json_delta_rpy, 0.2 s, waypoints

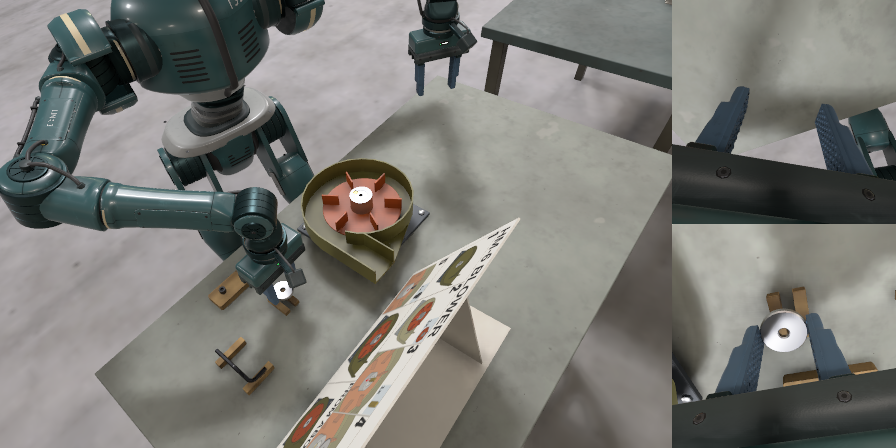R 500 -138 43, -1 0 -100, 26 -97 0, 39. L 357 363 166, 1 0 -100, -38 -92 -1, 60. Base. Camera 951 -252 728, -57 31 -76, 58 81 -10

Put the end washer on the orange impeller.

{"right": {"position": {"x": -3.6, "y": 26.9, "z": 43.0}, "rotation": {"roll": -0.1, "pitch": 0.1, "yaw": 0.0}, "grip": 0.26}, "left": {"position": {"x": 0.3, "y": 0.4, "z": 0.6}, "rotation": {"roll": 0.0, "pitch": -0.1, "yaw": 0.0}}}
